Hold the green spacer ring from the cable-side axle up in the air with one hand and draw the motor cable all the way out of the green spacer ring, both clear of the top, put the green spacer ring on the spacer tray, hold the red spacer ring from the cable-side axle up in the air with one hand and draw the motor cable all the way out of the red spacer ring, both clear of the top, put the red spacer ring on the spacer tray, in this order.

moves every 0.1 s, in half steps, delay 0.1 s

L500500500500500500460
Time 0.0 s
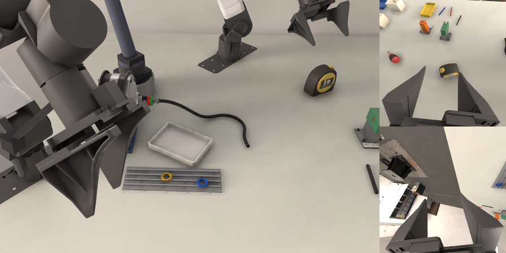C540 R475591321549577460519535591075 L583591437527571435405530493075

L492498485501508498460
L481494462501522496461
L463488435503538492500
L444482414502552488500
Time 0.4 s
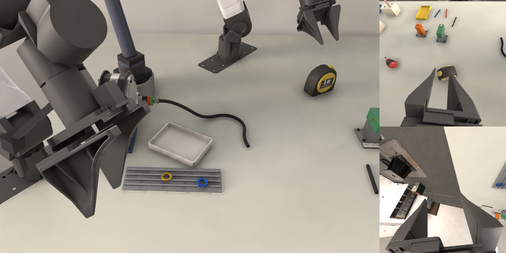C540 R475591321549577460519535591075 L580590431520571433405532505032

L423480401503560486500
L407482400501564485500
L393486403501566485500
L386488412499566485500
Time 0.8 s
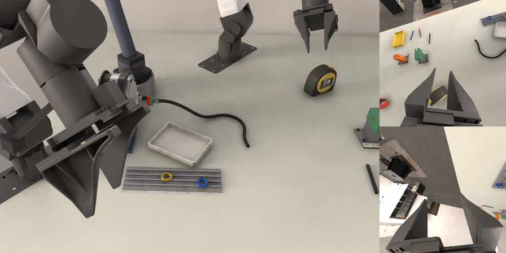C540 R475591321549577460519535591075 L566587415501570429416539537032

L377488421496566486500
L369490431496564486500
L361496443496562488500
L358504457496560488500
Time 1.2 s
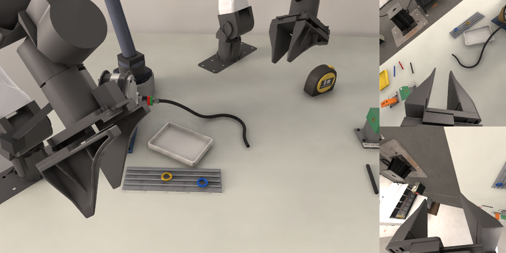C540 R475591321549577460519535591075 L543585400478570432441547566032

L356514471496560488500
L356522484497558489500
L358532497497554489500
L369540507497550491500
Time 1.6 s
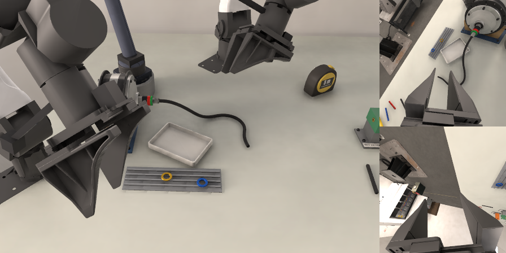C540 R475591321549577460519535591075 L516587395458570442474551582032

L390544514497542491500
L415542516498532493500
L440534516500522494500
L458526513499516496500
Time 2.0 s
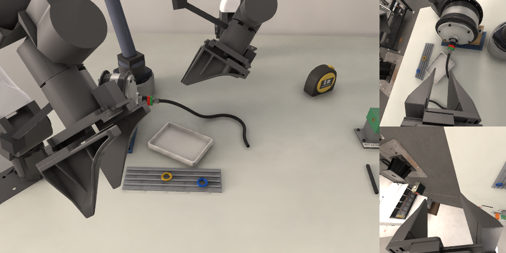C540 R475591321549577460519535591075 L497595398449572453497554584032

L472518510499510497500
hold
L496504501500502500500
hold
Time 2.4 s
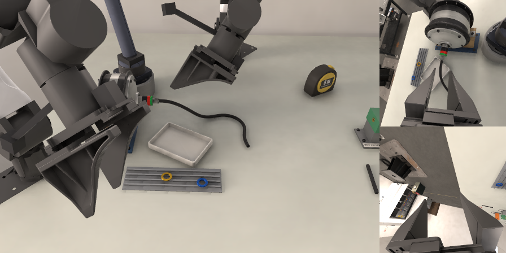C540 R475591321549577460519535591075 L492598399447572456503554584032

hold
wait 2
L490508492500502500500
L478518484499504502500
L470524477499504502500
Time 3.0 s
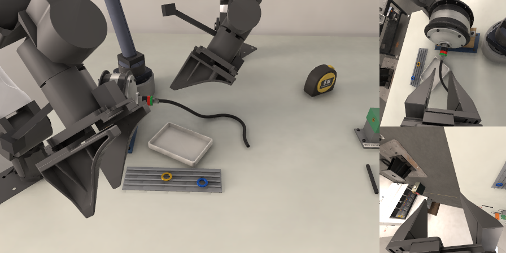C540 R475591321549577460519535591075 L492598399447572456503553584032

L464526475499504504500
L462524481
L466518487501502503500
L477512492
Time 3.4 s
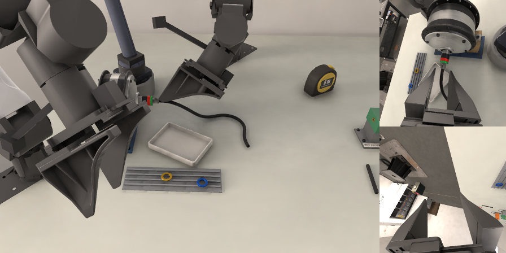C540 R475591321549577460519535591075 L485603395444571457504554584032

hold
hold
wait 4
L499498497
L498496499
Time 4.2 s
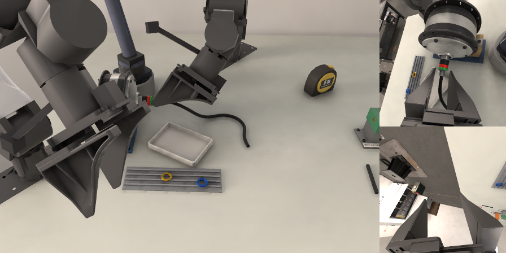C540 R475591321549577460519535591075 L483604394443571458505553585032

hold
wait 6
L499498502
L499496502
L499498502
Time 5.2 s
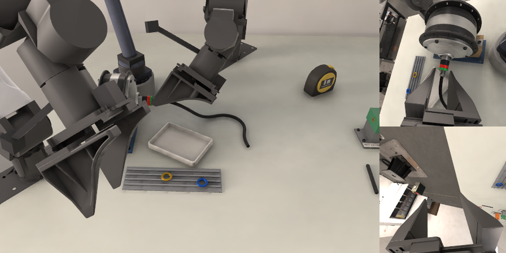C540 R475591321549577460519535591075 L482604394443571458505553584032

hold
hold
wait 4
L500500500500500500495
hold
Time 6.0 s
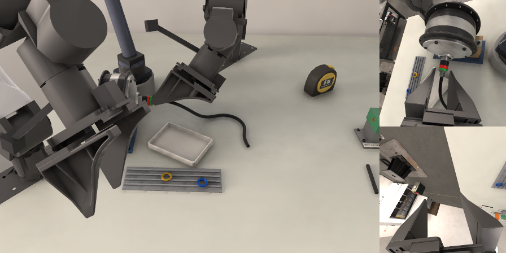C540 R475591321549577460519535591075 L482604395443571458505553584032

L497498501500500500495
L497498501500500500495
L500500500500500500495
L500500500500498500495
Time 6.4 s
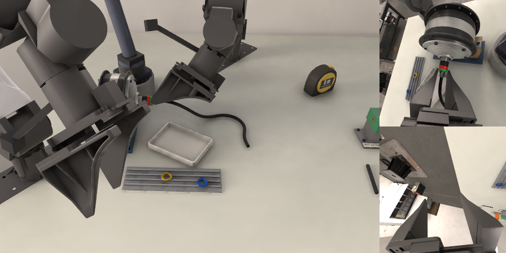C540 R475591321549577460519535591075 L482603395443571458505554584020

L500500500500500500495
hold
L500500500501500498495
L499500502
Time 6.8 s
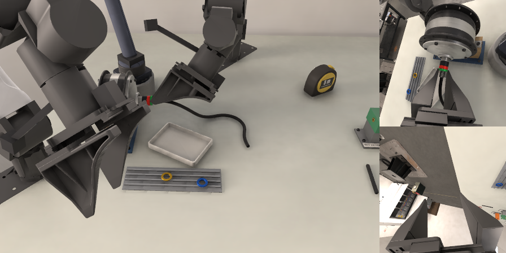C540 R475591321549577460519535591075 L482603395443571458505554584019

hold
hold
R500500500500500500492 L511500499500500500492
L523500501499500502500
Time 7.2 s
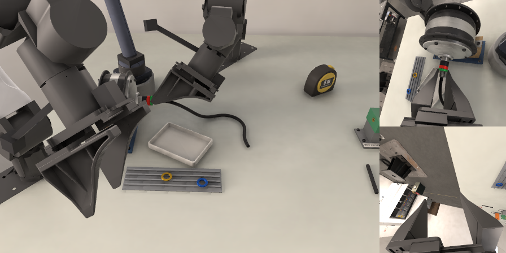C540 R475591321549577460519535591074 L482603395444571458505554584019

R500500500500500500492 L528500503499500504500
L531502502496500505500
R500500500500500500492 L534504501494498511500
L540504501491494516500
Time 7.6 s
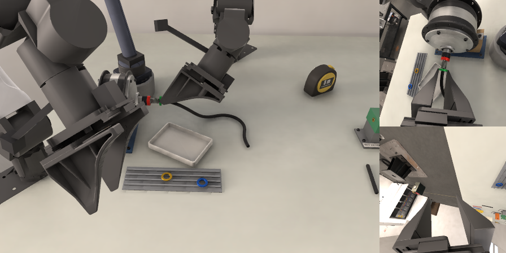C540 R475591321549577460519535591051 L488604394442568456502556583019

R500500500500500500492 L546506502484482516500
L553508507481468513500
L553506511482458503500
R503500503500498500500 L550502514485454493500
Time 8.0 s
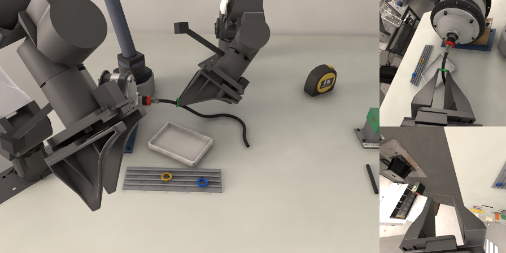C540 R475591321549577460519535591043 L498605395447559439484563576019

R520500515503492499500 L549496518487456483500
R542500531505484497500 L552490521489456475500
R571498553508474494500 L556482523494462466500
R591496574511466493500 L557476525499470460500
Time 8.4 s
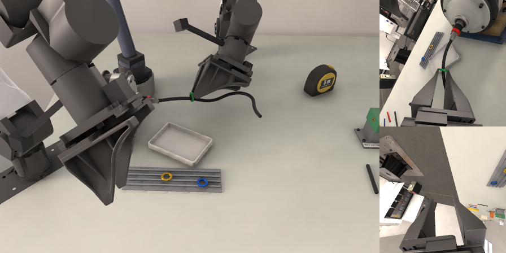C540 R480591325552578465513533593043 L504604399468559425475571566019

R598496593513460494500 L553472524503482453500
R596496610515458494500 L548468520506494449500
R586498621515460494500 L540466513506508449500
R578502633514460496500 L535466509506518451500
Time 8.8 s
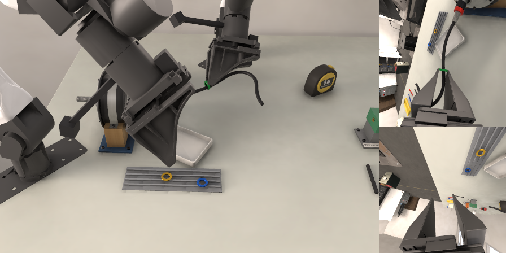C540 R499591345562577489487524596043 L514598404493567426495574567019

R565506642515460499500 L531466508504524455500
R553510646515460499500 L530466506502530461500
R540510646515460501500 L528466503497536470500
R530508645515462501500 L528468503492542479500
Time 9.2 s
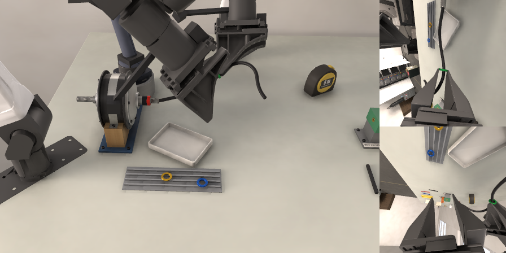C540 R509592368563577510466517592043 L518593406498570429523570568019

R518504643514464503500 L526472504489544488500
R506504635511466504500 L524476504489544496500
R498504613509472503500 L520482502491538501500
R494504587508478503500 L516486501492530504500
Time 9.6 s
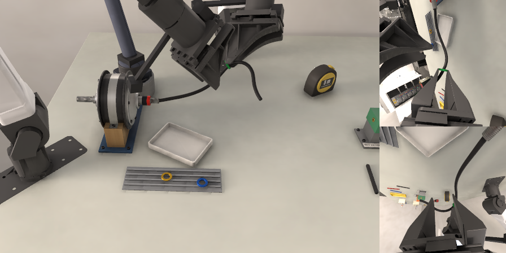C540 R511593396556577531443508582043 L523589407480567428547571553019

R496502551 L510492501
R498502525502494501500 L504496501497508501500
R499500508 L500498500
hold
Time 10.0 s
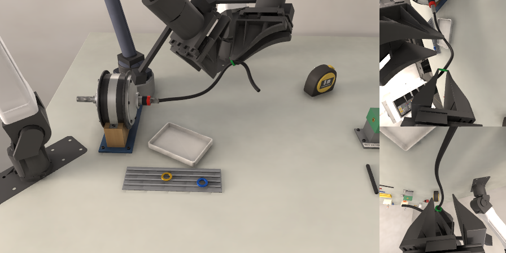C540 R511594402554577536439506579043 L525588407474565429550572548019

hold
R506514502503496497500
R511532504506494496500
R518546510506492494500
R525548515506492496500
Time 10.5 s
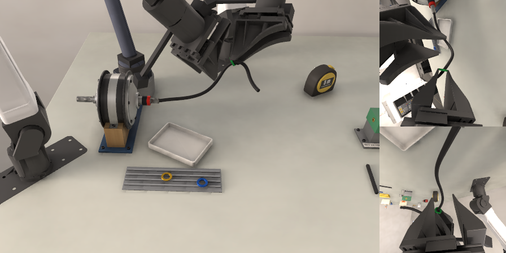C540 R511596403554575538437506578043 L525588407474565429550572548019

R526544517503494497500
R524536516
R515522511
hold
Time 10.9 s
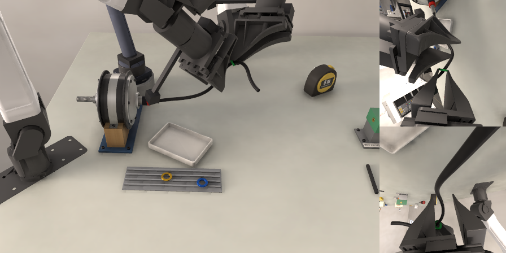C540 R516605406554573541435505576043 L525588407474565429550572548019

hold
R500502500
R500502500500500500463
hold
hold
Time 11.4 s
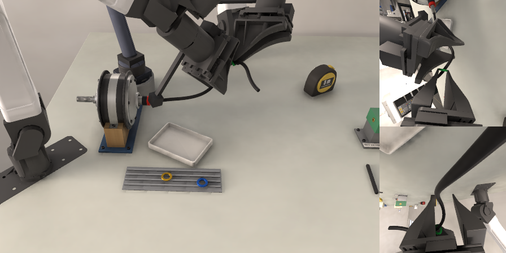C540 R516606406554573542435505576043 L525588407474565429550572548019

hold
hold
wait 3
R498500506501496498500 L503496499501508498500
R497498509501490498500 L506494500503516497500
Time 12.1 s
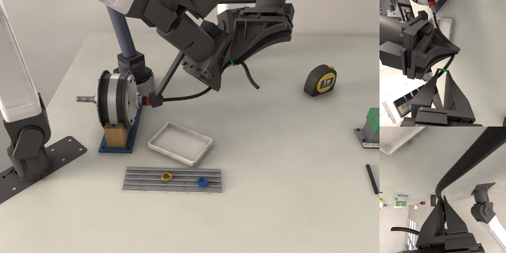C540 R516605406554573542435505576006 L525588407474565429550572548019

R491498514499484496500 L510494501506526494500
R488496517499480496500 L514492503507532492500
R487496521500476494500 L518490502506538489500
R484498524500472494500 L521490501506542487500
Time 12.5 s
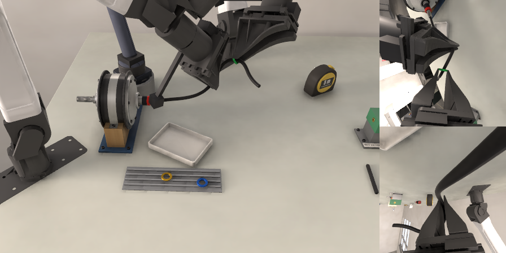C540 R515605408552572546429507570006 L527587407467569435559568543019

R481498525500470494500 L525490502505546485500
R478498528500466494500 L527490501504546482500
R473498531500464494500 L528488499502544482500
R470498532502462494500 L527490496499542483500
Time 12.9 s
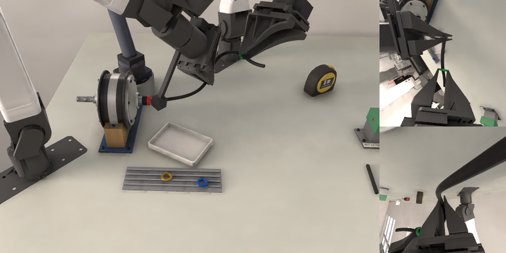C540 R512605412546570555417512554006 L531585408456575451576560524019

R468498532503462492500 L524492497497538484500
R467498531503460492500 L522494499496532486500
R467496529503460492500 L517494499497524489500
R470496528503462492500 L513496500499518491500
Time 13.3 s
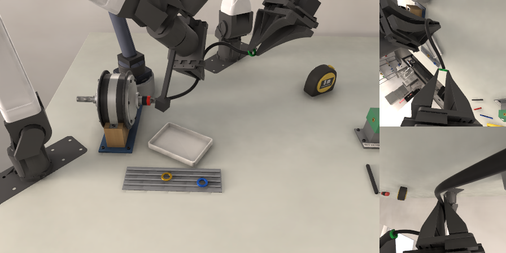C540 R507605417536569563408516535006 L534583408453579460584554506019

R472496527503464492500 L508498501499512496500
R475496525503464492500 L504498499
R477494526503466492500
R479492525504468493500
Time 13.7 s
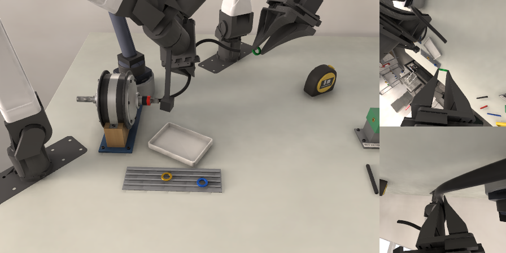C540 R501605421522568570403520511006 L536583408452580464586551498019

R484492522504474493500
R489492520506478494500
R494492517506486496500
hold
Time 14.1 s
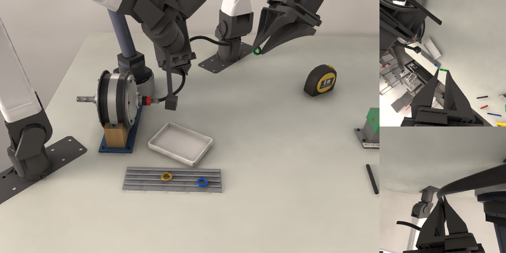C540 R498605423514568572402522498006 L536583408452580464586551498019

hold
hold
R513494506503502497500
R521496501500510500500
R533502490497522503500
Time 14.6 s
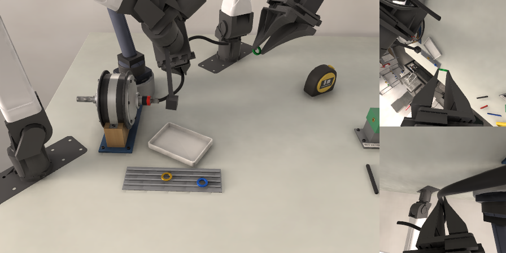C540 R498605423513569572402522497006 L536583408452580464586551498019

R539506483494530504500
R543510478491536508500
R542512474491538510500
R539514471490538511500
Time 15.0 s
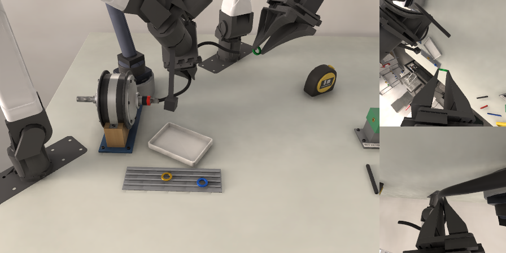C540 R504607419523573564403518514006 L536583408452580464586551498019

R533516469490538511500
R529518470490540511500
R525520468489540513500
R520524466489540513500
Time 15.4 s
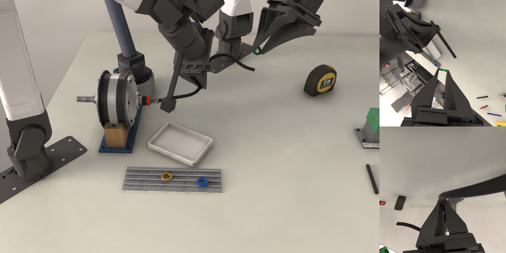C540 R510610414532579552408512537006 L536583408452580464586551498019

R515526467489540515500
R511526466491538516500
R509526467491536514500
R508522471492530512500
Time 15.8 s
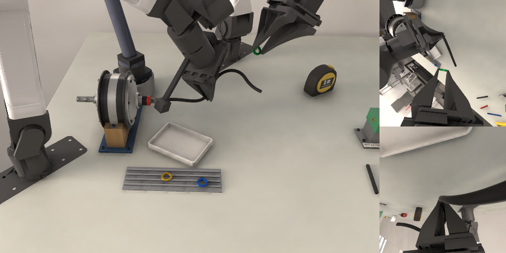C540 R513615408536585538420507559006 L536583408452580464586551498019

R505518478492524510500
R503510486
R503504492497506501500
hold
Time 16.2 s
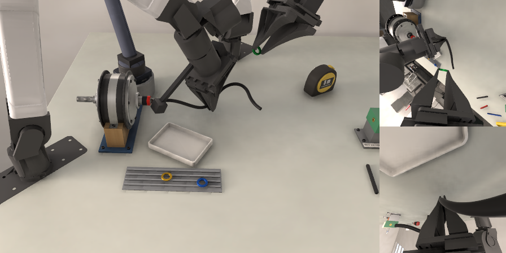C540 R514618404535589530430504571006 L536583408452580464586551498019

hold
R501500496498500499536
hold
hold
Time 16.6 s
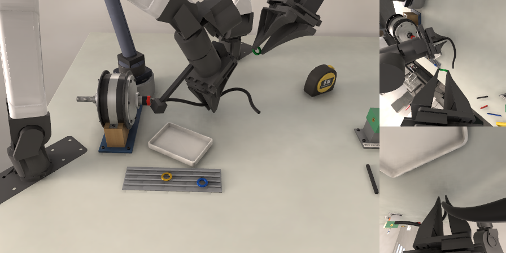C540 R514618404535589529430504571023 L536583408452580464586551498019

hold
hold
hold
R498490493
R490472486
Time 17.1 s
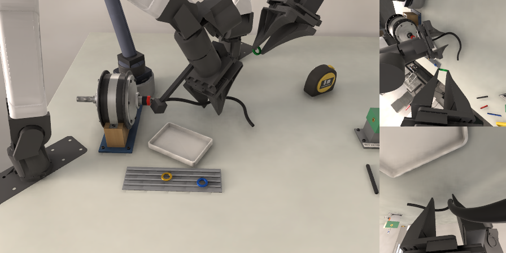C540 R514618404535589529430504571042 L536583408452580464586551498019

R478446476501500498500
R469424467503498499500
R459410459503496497500 L498504493501504496500
R449408451505494497500 L493510477502508488500
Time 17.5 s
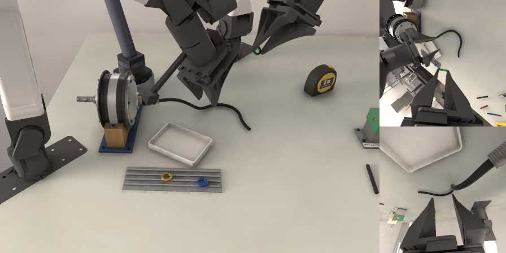C540 R510607399536588530429504571042 L536583408452580464586551498019

R442410447508494496500 L483520454501512479500
R436418445509494497500 L469530429499516470500
R432424444508498494500 L451540414499520464500
R431430441508502494500 L434548406496520463500
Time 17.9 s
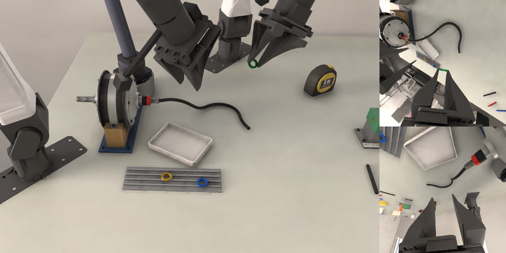C540 R499591389537586536427503568042 L532587398461587468592538491019

R427436440509506492500 L418556412495520465500
R423442441508508490500 L409560424492516466500
R415448444508512490500 L401566436491514470500
R411454450508516490500 L401568450490512473500
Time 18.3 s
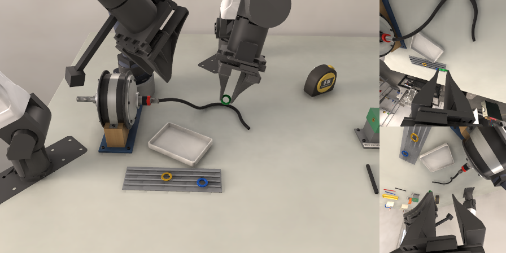C540 R484578377544581538430504572042 L515599382480592468596513477019

R415462459506518489500 L413568463490510478500
R427470472506516489500 L434564476493508483500
R448478485 L458556486
R472488495501506496500 L479544493
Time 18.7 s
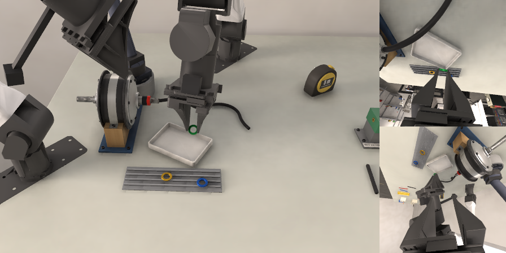C540 R472573371552577537437506578042 L502609376488593464596501472019

L492528497499502497500
L496514499
L501506498500500500500
hold
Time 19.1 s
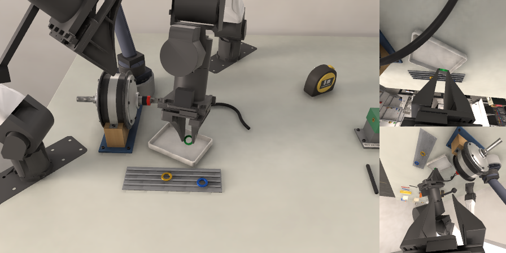C540 R470572370553576536438506579042 L501614376489593464596500471019

L498502499
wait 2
L496508492
L494516487
L494516487
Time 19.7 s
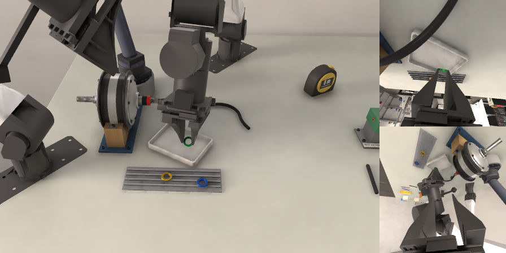C540 R470572370553576536438506579042 L500615375489593464596500471019

L495514490
L496514492
L497512495
hold
